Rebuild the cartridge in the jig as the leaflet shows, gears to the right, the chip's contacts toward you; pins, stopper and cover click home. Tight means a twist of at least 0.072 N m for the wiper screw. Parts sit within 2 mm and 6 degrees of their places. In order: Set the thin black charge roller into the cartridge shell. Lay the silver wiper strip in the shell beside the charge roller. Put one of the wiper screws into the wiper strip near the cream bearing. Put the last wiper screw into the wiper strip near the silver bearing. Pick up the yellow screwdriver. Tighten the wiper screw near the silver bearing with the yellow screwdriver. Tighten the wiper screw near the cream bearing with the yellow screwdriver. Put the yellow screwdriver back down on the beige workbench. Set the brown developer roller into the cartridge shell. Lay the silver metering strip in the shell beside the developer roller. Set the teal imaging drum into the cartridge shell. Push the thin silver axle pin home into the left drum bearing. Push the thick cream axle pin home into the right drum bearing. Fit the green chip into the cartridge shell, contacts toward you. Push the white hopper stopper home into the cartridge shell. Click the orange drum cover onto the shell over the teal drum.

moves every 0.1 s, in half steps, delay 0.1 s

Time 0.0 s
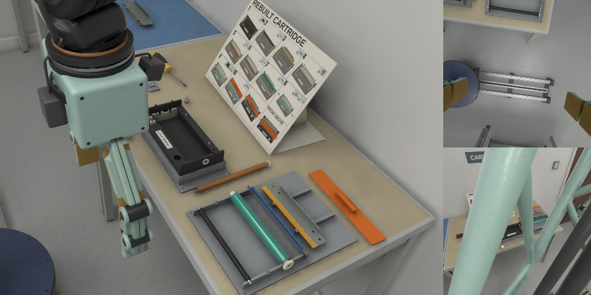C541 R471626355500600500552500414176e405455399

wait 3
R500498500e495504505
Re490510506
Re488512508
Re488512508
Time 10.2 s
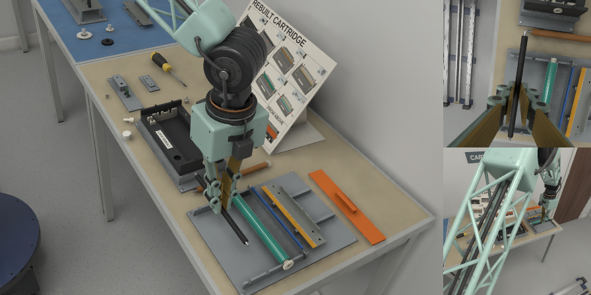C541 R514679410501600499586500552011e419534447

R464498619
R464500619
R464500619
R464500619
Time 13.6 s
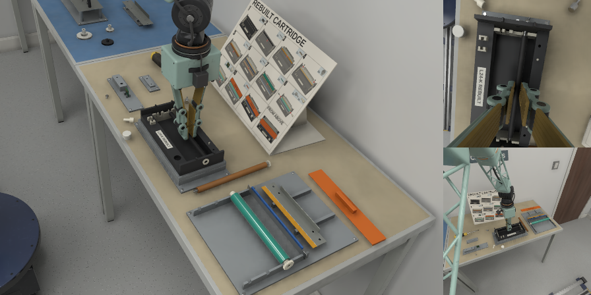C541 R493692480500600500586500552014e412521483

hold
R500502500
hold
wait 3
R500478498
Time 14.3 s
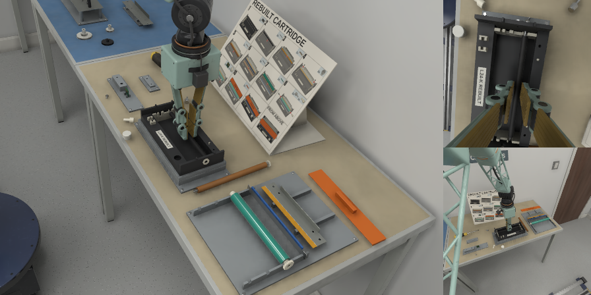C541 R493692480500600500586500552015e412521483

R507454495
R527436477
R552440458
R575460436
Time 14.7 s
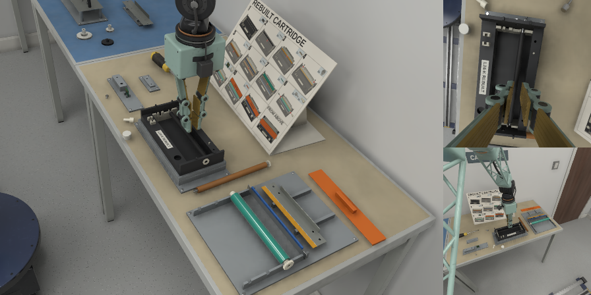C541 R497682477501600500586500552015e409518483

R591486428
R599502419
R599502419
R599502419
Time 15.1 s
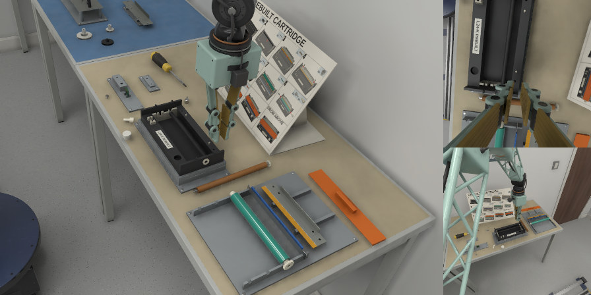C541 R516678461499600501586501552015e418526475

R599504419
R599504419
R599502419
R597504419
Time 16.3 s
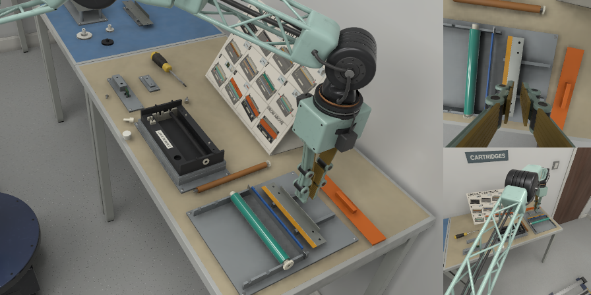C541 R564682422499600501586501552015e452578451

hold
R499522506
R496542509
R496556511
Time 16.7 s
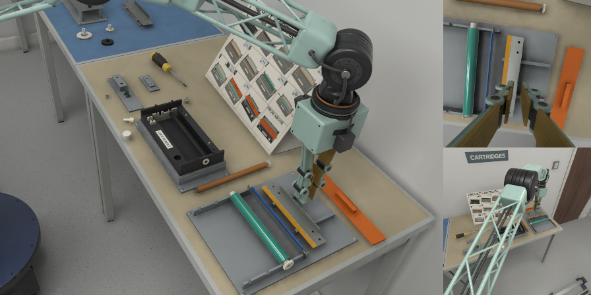C541 R564685422500600500586500552015e451577451

R496550509
R497540505
R500528502
R500514500
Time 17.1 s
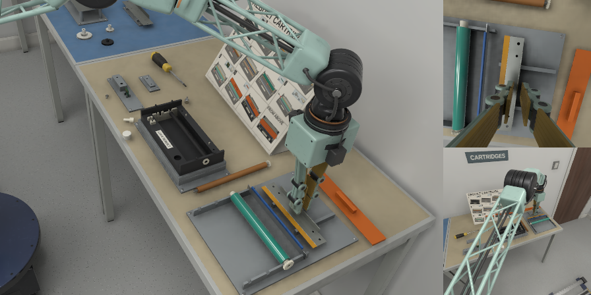C541 R563695424500600500586500552015e452579452

hold
hold
R500498500500500500485
hold
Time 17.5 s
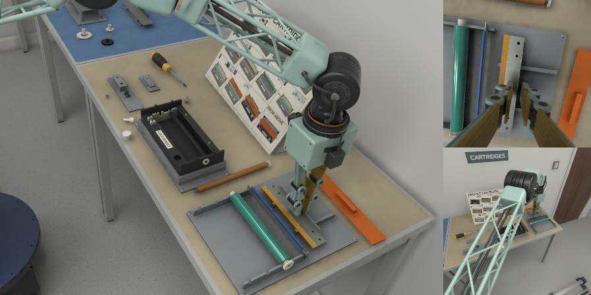C541 R563696424500600500586500552015e453579452

hold
hold
hold
hold
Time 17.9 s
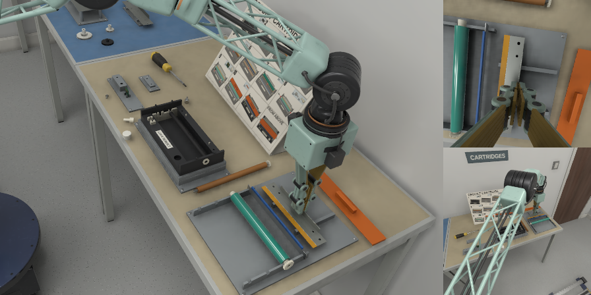C541 R563696424500600500586500552000e453579452

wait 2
R500476500
R498450502
R489422512
R476418526
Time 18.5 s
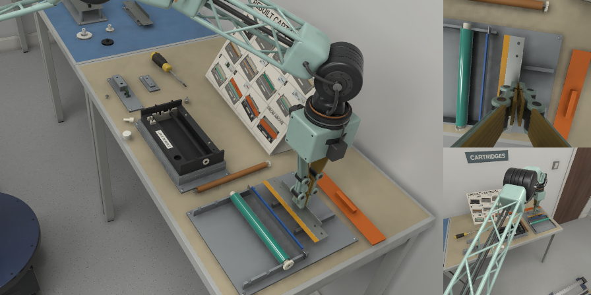C541 R562689424501600500586500552000e452577452

R451438549
R428466568
R417488582
R412494585
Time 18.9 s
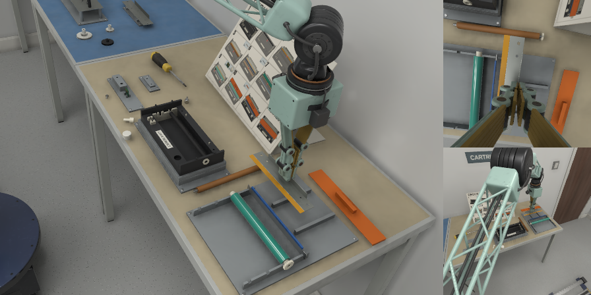C541 R551679436502600499586499552000e442558458

R412498587
R412498585
R412496587
R412498587
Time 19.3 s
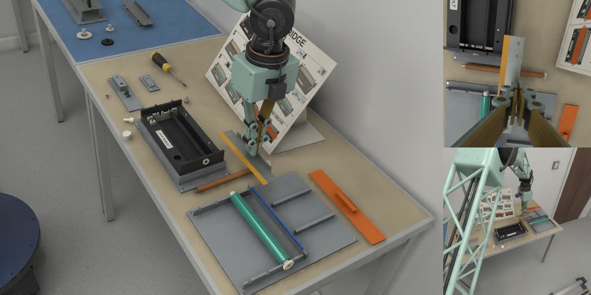C541 R532678454502600499586499552000e429539469

R412500587
R414500586
R416500584
R421502579
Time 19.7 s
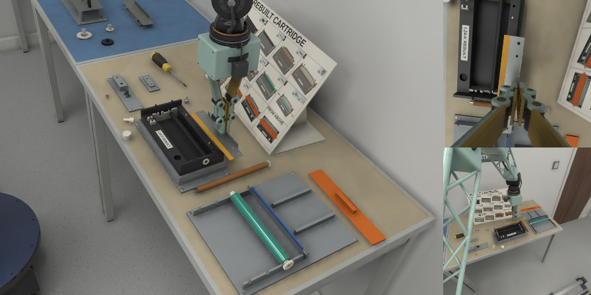C541 R513678473502600499586499552000e417525479

R440510561
R461518539
R484516517
hold
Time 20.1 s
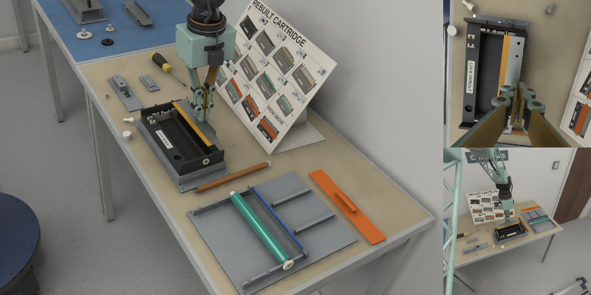C541 R501681485501600499586500552000e410519486

R502500498
hold
hold
hold
R500508500
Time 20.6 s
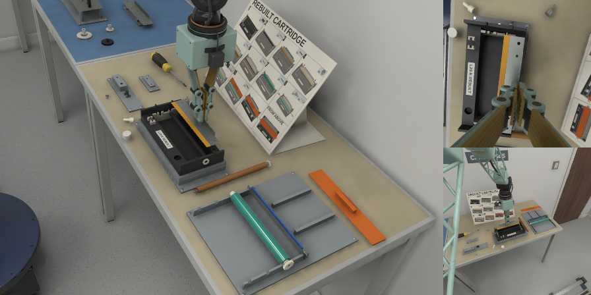C541 R501681484500600500586500552000e411520486

R500518500
R502524500
R500522500
R500520500
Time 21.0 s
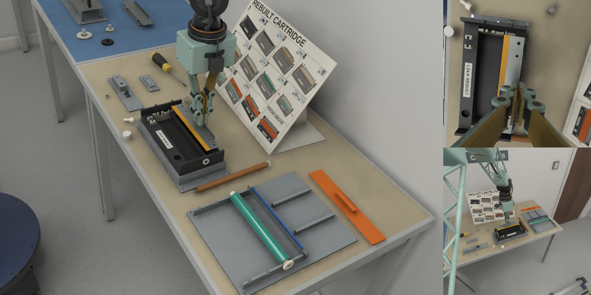C541 R501685485500600500586500552000e413522486

R500518500
hold
R500502500
hold
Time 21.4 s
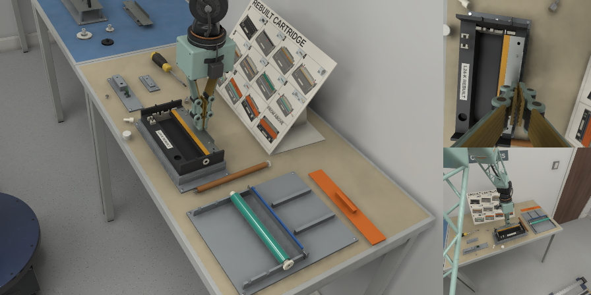C541 R501688485500600500586500552000e415523486

hold
R500500500500500500510
R500500500500500500504
R500500500
hold
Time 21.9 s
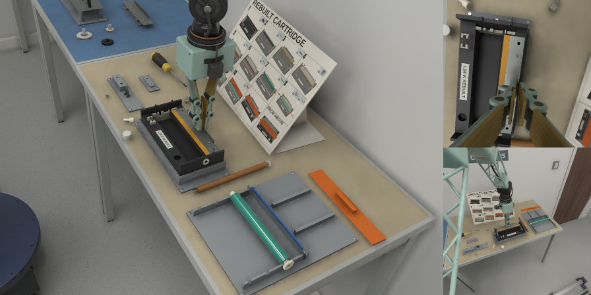C541 R501688485500600500586500552013e415523486

hold
hold
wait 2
R497478503500506500500
R490456506500514500508
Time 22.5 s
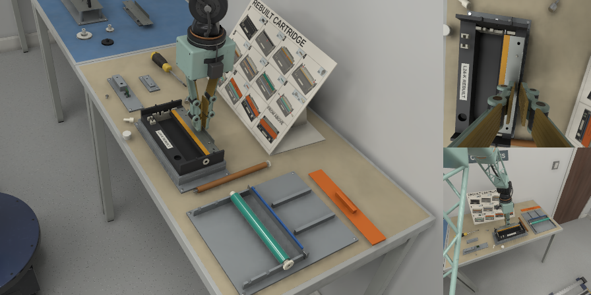C541 R501688485500600500586500551010e415523486

R471450518498538500500
R457466530498562500500
R449482536498574500500
R448492534500574502500
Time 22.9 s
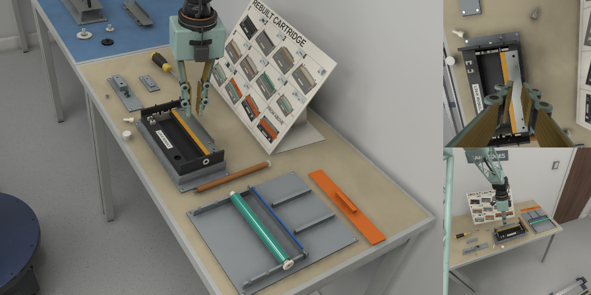C541 R494679489501600499598499520018e407517488

R450498534500572502500
R448500532500572502500
R450500534500572502500
R450500534502572500500
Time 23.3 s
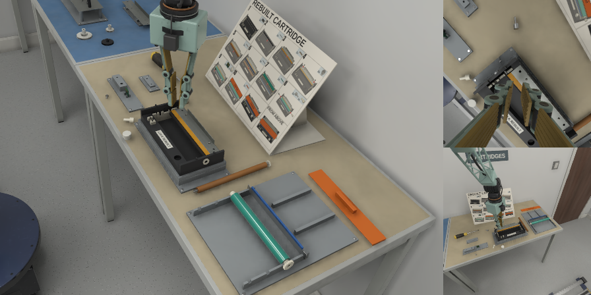C541 R483678496501600498594498466018e399512493

R450500534502574500500
R448498534500574500500
R450502534500572502500
R450500534502572502500
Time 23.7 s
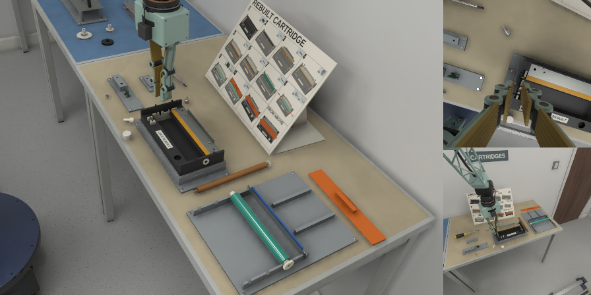C541 R472679504501600497562497422018e393508497

R452498533502572500500
R450500534502572500500
R450500534500572500500
R450500532500572500500
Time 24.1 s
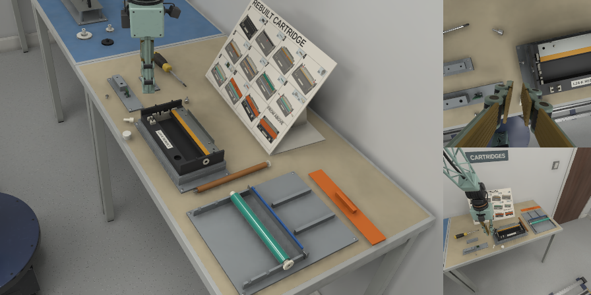C541 R462679511501600497513497401018e387504500

R448500534502572500500
R450500534502572500500
R450500534502572500500
R450500534502574500500
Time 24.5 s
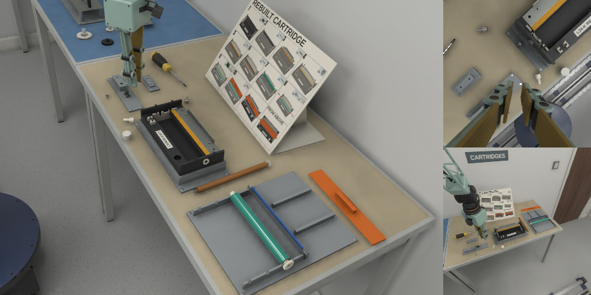C541 R451679518501600497460497408018e380501504

R450500532502574500500
R450500534502572500500
R452500533500570500500
R452502533500570500500
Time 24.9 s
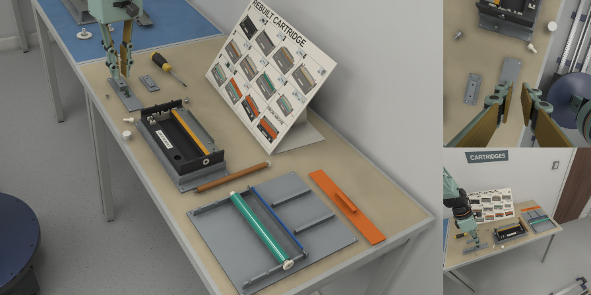C541 R440679525501600496418498443018e374499507

R452516533502570500500
R452532531502568498500
R464546523502550500500
R479552514502530500500
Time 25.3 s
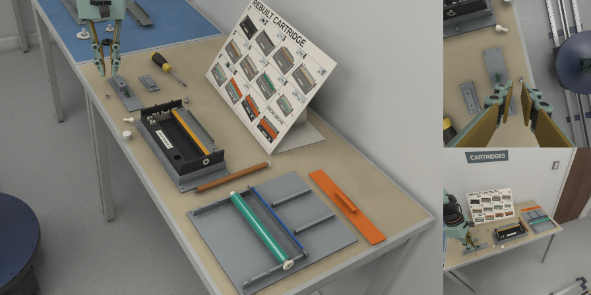C541 R430683532501600496401500489018e371498512

R492554507
R498548502
R498530500502500500500
R500510500
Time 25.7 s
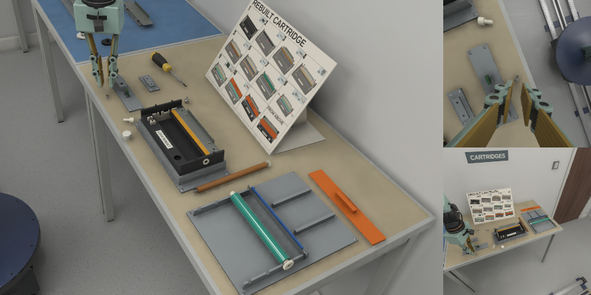C541 R428694533500600496400500498018e379503517

hold
hold
R500520500500492500495
R502538498500486500500
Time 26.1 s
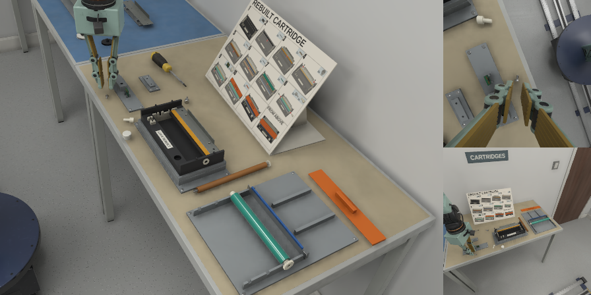C541 R428695533500600497400500497018e380503517

R504540499500488500500
R500524498500494500500
R500512500
hold
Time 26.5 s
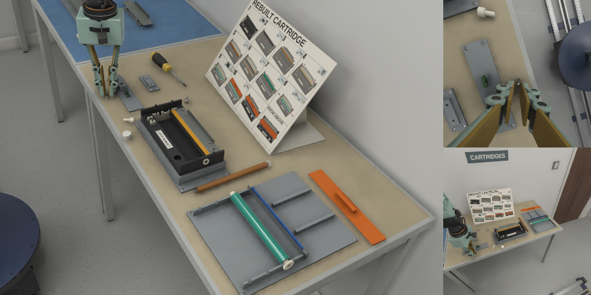C541 R428702533500600497400499490013e387508519

hold
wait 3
R500502500500500500494
hold
hold
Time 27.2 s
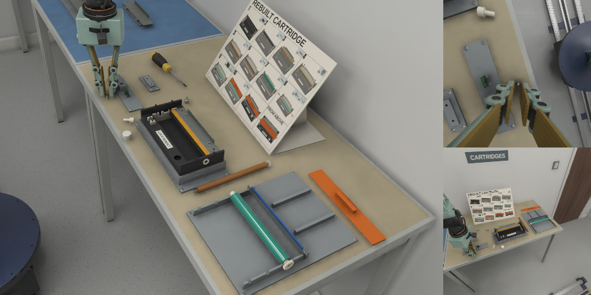C541 R428702533500600497400500490013e387508519

hold
hold
hold
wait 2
R502470500
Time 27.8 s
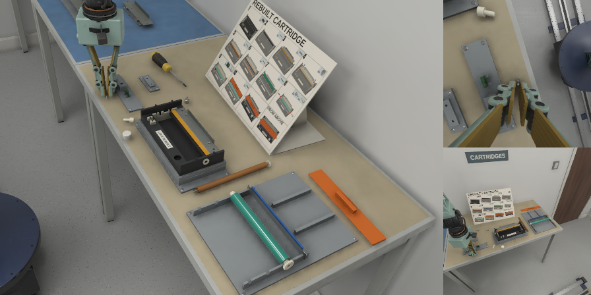C541 R428702533500600497400500490008e387508520

R502438500
R498410500
R505402497502502502500
R521402480506508511500
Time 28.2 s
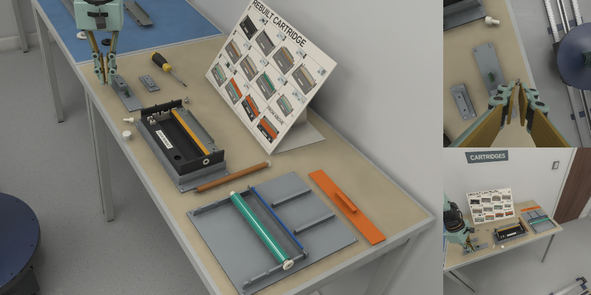C541 R429688533500600497400500490008e377502515

R541416464514514519500
R553452454519518525500
R551482452522520523500
R555502455522520521500
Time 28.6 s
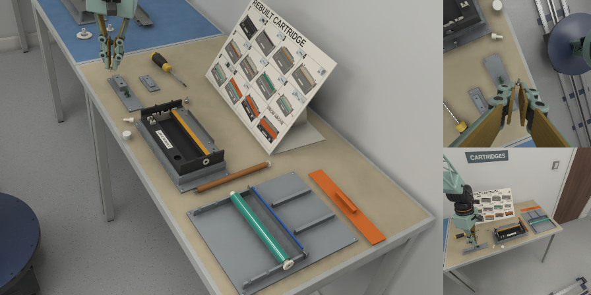C541 R437673525488599508401488500008e372498504

R553500452525520518500
R558502449528522514500
R557502447528524510500
R559502445531526507500
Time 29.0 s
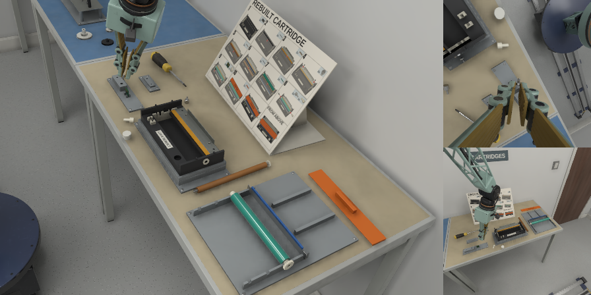C541 R448673515478593529404474511008e387504491

R563500446534528503500
R568502441537530500500
R570502439538532494500
R574502432538538486500
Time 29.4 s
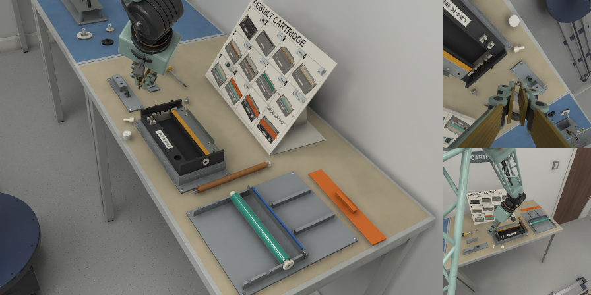C541 R462673503484582556409467523008e399512473

R581500428539546480500
R584498426537550473500
R584500426529552469500
R578498431522552466500
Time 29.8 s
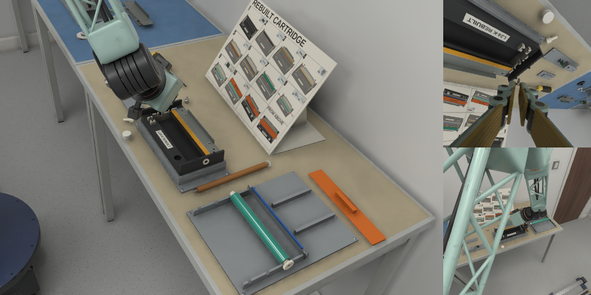C541 R480673488516563576414471543008e405520452

R574500434513552466500
R566502439507550469500
R561502444502550472500
R558508447498548473500
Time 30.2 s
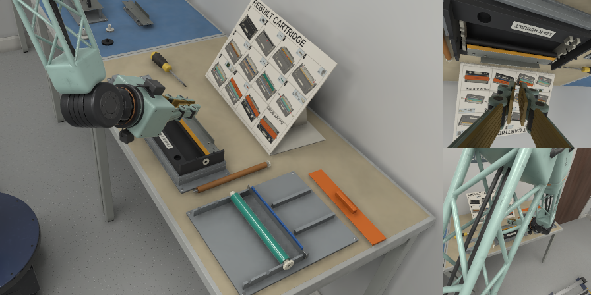C541 R495672475555548569429484568008e405524440

R554516450493546476500
R549526453492544478500
R534538466493534484500
R521550478494522490500
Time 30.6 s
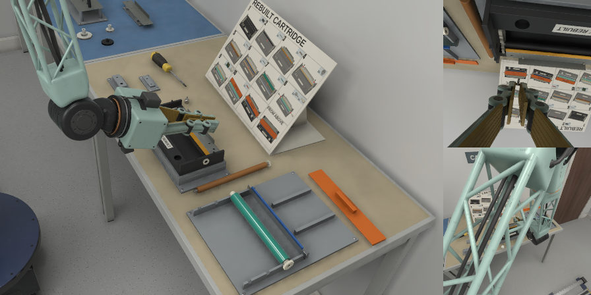C541 R506676464580538547451496587008e409529439

R508550491495512495500
R502544498
R499526504
hold
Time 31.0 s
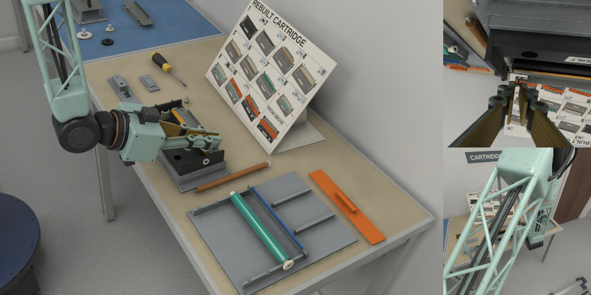C541 R508685462584537540457500590008e418537437

hold
hold
R500500500
hold
hold
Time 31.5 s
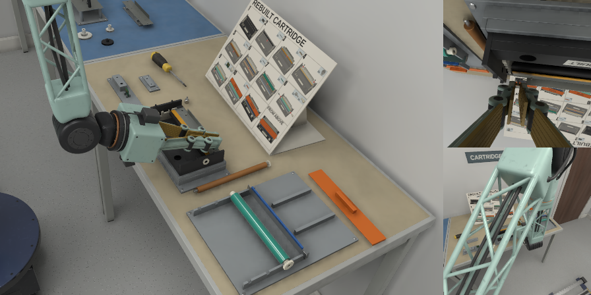C541 R508686462584537540457500590008e419538437

hold
R500502500
R500506500500500502500
R500508500
R500508500
R500508500
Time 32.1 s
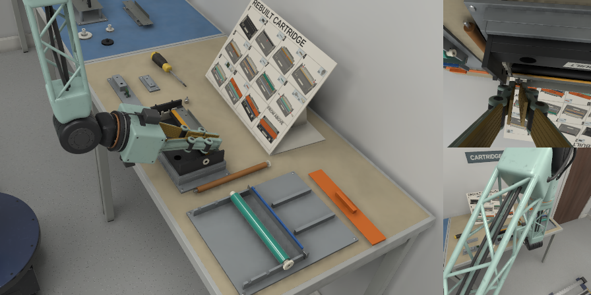C541 R508687462584538540457500590008e419538437

R500508500
hold
R500502500
hold
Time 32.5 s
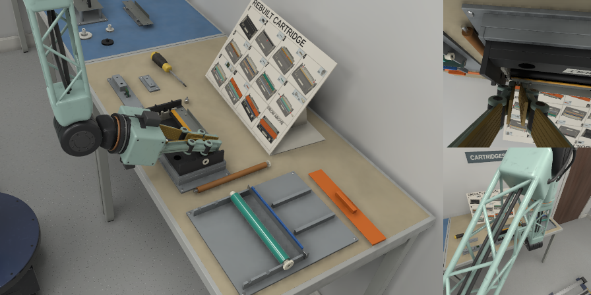C541 R508688463583538540457499590008e420540437

hold
R500500500500502500504
hold
hold
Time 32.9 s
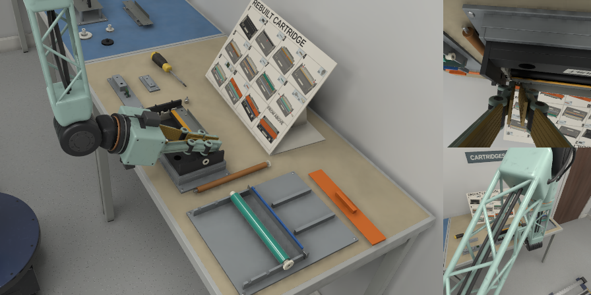C541 R508688462584538540457500590007e420540437

hold
hold
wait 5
R495486497
R491472494
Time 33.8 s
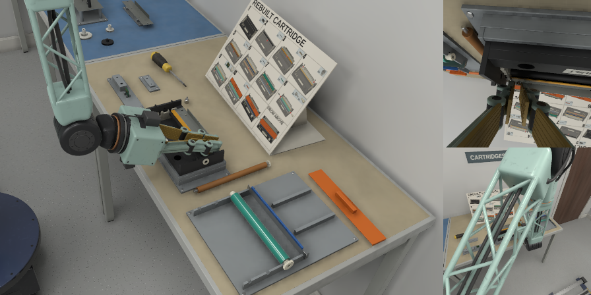C541 R508688463584538539458500591011e421540437

R484454497500496500500
R483448502502488502506
R478458516503474507500
R477482530501460513500
